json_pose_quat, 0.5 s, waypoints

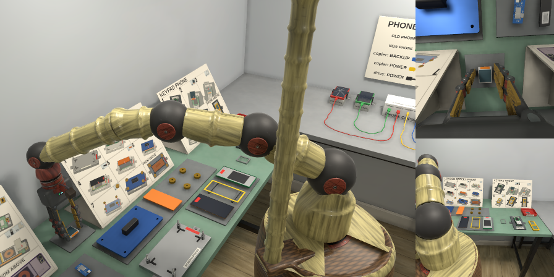R 376 708 887, -11 -9 -99, -63 78 0, 49. Base. Camera -558 570 1749, 80 -29 -53, -34 -94 0
{"arm": {"position": [0.376, 0.708, 0.887], "rotation": [0.070, 0.333, -0.940, 0.025], "gripper": 0.049}, "base": [0.000, 0.000, 0.000]}

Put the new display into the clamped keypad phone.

{"arm": {"position": [0.375, 0.708, 0.887], "rotation": [0.070, 0.337, -0.939, 0.025], "gripper": 0.027}}
